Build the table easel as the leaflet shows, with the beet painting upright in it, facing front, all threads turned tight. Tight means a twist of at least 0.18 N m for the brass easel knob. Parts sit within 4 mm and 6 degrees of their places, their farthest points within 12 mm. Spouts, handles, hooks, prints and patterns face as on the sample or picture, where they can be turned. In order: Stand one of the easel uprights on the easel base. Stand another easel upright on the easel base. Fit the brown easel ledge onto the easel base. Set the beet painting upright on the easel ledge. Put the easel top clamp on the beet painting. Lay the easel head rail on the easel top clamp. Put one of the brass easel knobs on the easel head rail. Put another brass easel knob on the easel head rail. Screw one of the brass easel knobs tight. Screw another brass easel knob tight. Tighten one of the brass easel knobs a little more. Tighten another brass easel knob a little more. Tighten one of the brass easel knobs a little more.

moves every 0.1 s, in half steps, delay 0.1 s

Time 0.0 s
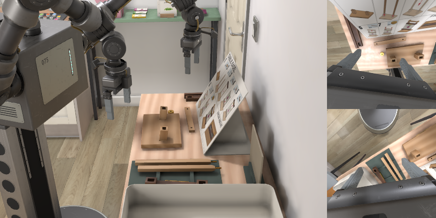C527 R460648539500600500536500593110e422540501 L525652634500600500464500407110e485566679

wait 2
L500498503
L500494511499498499500
L499492518499494499500
L498490526500492497500e484492517
L500488533500492497500e478488520
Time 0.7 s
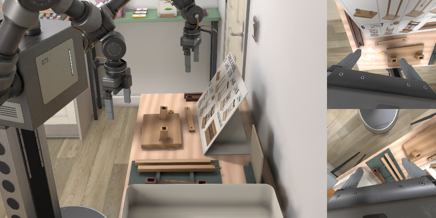C527 R460648539500600500536500593110e422540501 L525651638501600500467500405110e483565682

L498484537498490496500e473490529
L497484541497488497500e470492532
L496484548497488497500e466492536
L492484553496486496500e462494541
L487486554493484496500e458500548
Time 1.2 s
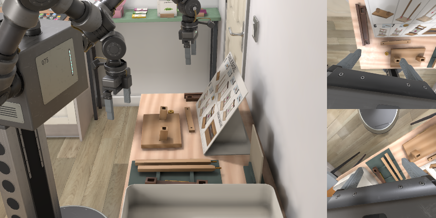C527 R460648539500600500536500593110e422540501 L525646650505600497478498403110e474563691

L486490556491484497500e455502548
L482492557491484497500e453506549
L479496554490484499500e451512552
L476502552487482499500e449520554
L473508546486484500500e449526554
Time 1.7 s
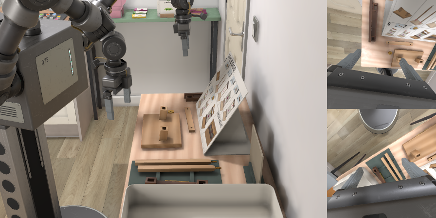C527 R460648539500600500536500593110e422540501 L520645664508599488493488401110e461566705

L471514539483486500500e451532552
L470520529482486502500e452538551
L469524521480486503500e458546548
L469530509477490503500e462554546
L470534497477492503500e467560543
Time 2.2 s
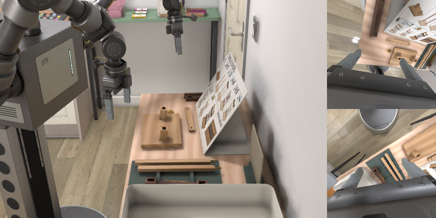C527 R460648539500600500536500593110e422540501 L512651672509595471505470405110e449578719

L473536485476496505500e476566537
L474538472476498505500e484570532
L478536460475502504500e491570524
L479532447473504505500e499572518
L481530438475508506500e513572510
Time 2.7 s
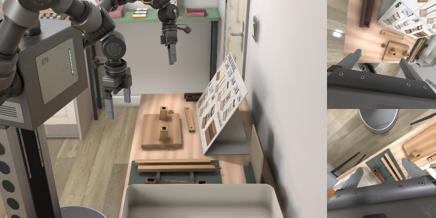C527 R460648539500600500536500593110e422540501 L505660663505586450508449414110e445596727

L484526430476512505500e521568504
L484520424479514505500e530566498
L482512420479516505500e534558493
L481506416480518503500e539550488
L481502416483520503500e543544483
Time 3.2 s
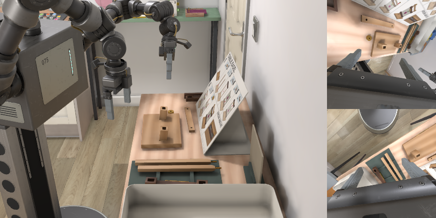C527 R460648539500600500536500593110e422540501 L500665643493574434499433425110e453613726

L479498417486522500500e547536479
Re503500500 L478494421489522500500e549524475
L477490426492522500500e552514474
L475486430493524499500e550504470
L476486436496524499500e551498466
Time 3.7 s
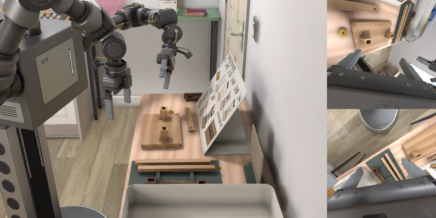C527 R460648539500600500536500593110e422540501 L494663622479568430485427434110e466619719

L476486444499522499500e549494466
L475486451500522497500e544486468
L476486458501520496500e540478472
L478486465503518494500e533476471
L479488469504516496500e532474472
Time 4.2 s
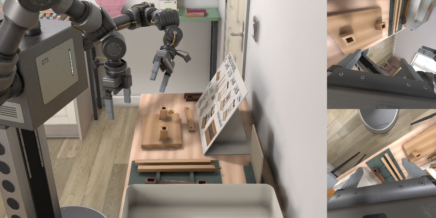C527 R460648539500600500536500593110e422540501 L488660610468569435470428438110e478614710

L481490476504516496500e526470472
L484492482506514497500e525474477
L485492486507512496500e521472478
L488494489507510496500e518474481
L490494490504508496500e511474483
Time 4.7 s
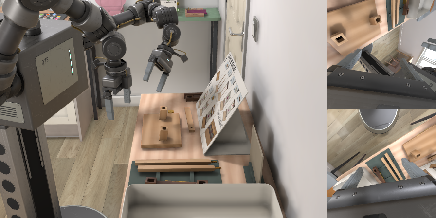C527 R460648539500600500536500593110e422540501 L484658605463574443460432438110e484607704

L490494493504508496500e510478487
L493496496504506498500e508482488
L494496497504504498500e507486490
Le503490494
L499498499501502499500
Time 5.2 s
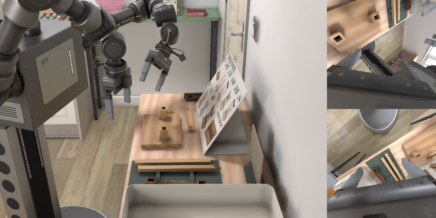C527 R460648539500600500536500593110e422540501 L482657604462576448456436438110e486603701

hold
L500500500
hold
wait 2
B503500506
B510500517
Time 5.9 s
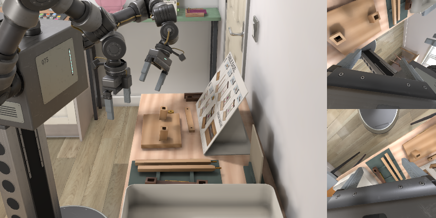C527 R460648539500600500535500593110e423540501 L482657605463577448455436438110e486602701

B518500531
B525501544
R506502503 L506502503 B531502555
B536502563
L500500503 B539502567
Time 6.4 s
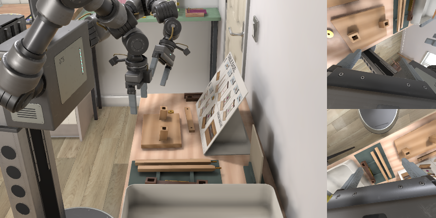C527 R481648551500600500519500598110e451540507 L491657619472577442467436431110e477602715

L499500501 B542503572
B543503575
B542503572
B540503568
B536502563
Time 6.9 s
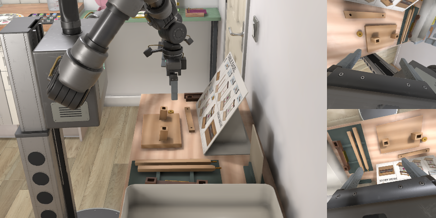C527 R509648577500600500491500600110e492540526 L500657645489577437488436424110e460602733

B531502554
B525502544
B519501533
L500500497 B512501519
R498498496
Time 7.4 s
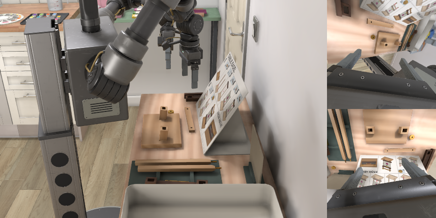C527 R521648594500600500476500597110e512540541 L501657660499577436499436423110e448602740

L500498494
R497498494
hold
hold
hold
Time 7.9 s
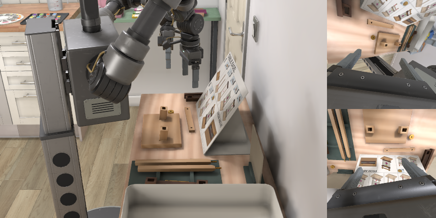C527 R521648593500600500476500597110e512540540 L501657659499577436499436423110e449602740

hold
hold
R507500487500512503460 B500500500
R516500477500528506460
R526502461499550513460
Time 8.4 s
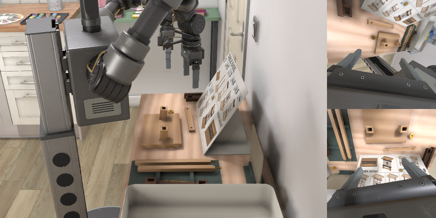C527 R522648591498600500485500599103e513541538 L501657659499577436499436423110e449602740

R531502447498570517460e553532429
R527504440493584519460e553536423
R518506440489588520460e542536427
R508506442486590520472e542542427
R497508445484590520500e536542430
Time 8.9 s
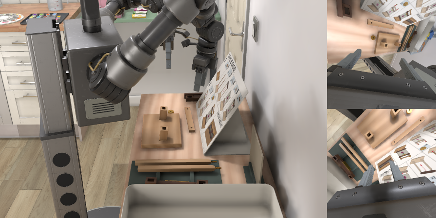C527 R528649576481598502555509583032e526550518 L501657659499577436499436423110e449602740

R490512447478590520500
R484514450475590521500
R477516454472588521500
R473520455469586521500e514532456
R470526456467586521500e514532459
